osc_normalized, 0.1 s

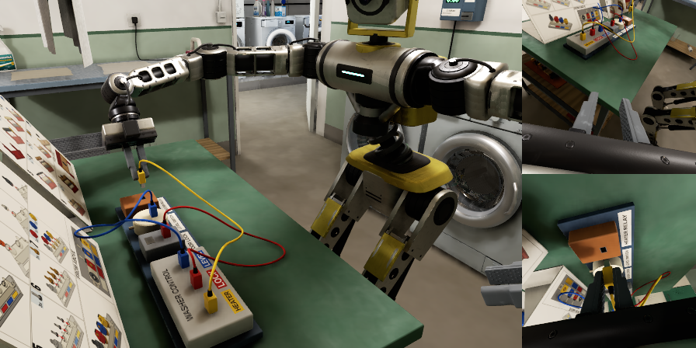R 600 -144 102, 1 58 -81, -100 2 0, 13. L 360 519 158, 37 -79 -49, -91 -43 0, 32. Base. Camera 772 685 461, -46 -78 -41, -86 51 -1

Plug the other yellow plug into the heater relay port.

[0.000, 0.001, -0.003, 0.000, 0.000, 0.000, 1.00, 0.000, 0.000, 0.000, 0.000, 0.000, 0.000, 0.42, 0.000, 0.000, 0.000]
